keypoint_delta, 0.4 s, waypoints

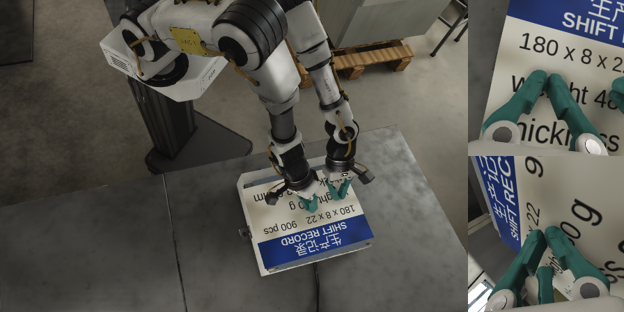R 238 772 221, 45 76 -46, -53 64 55, 0. L 317 773 255, 16 79 -60, -97 0 -25, 0. Camera 889, 4 90 42, 100 -5 0

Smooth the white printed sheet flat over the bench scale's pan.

R452501479499500500499500500 L500503500500500501500500501
